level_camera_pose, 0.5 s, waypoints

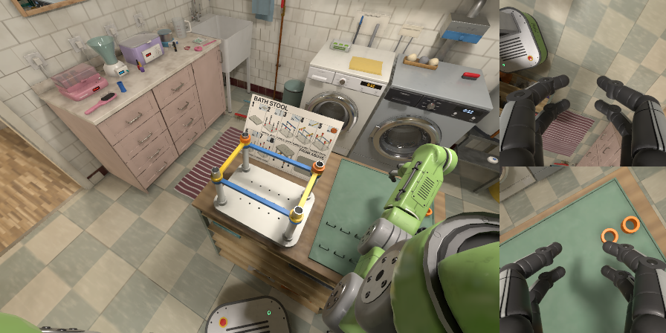R 599 659 432, 36 89 28, 55 3 -83, 51, tips 19 -33 146, 18 33 147, -18 33 146, -18 -33 146. L -598 645 -42, 0 100 0, -100 0 9, 34, tips 18 25 146, 18 -25 146, -18 -25 147, -18 25 147. Base. Head -9 52. Camera 807, 0 79 61, 100 0 0
R650665358536589528555503417051t500500500i500500500m500500500r500500500 L350661239500600500400500509034t500500500i500500500m500500500r500500500 B500500500 E500500

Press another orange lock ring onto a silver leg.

R673676354554582516529500404051 L351661239500600500400500509035
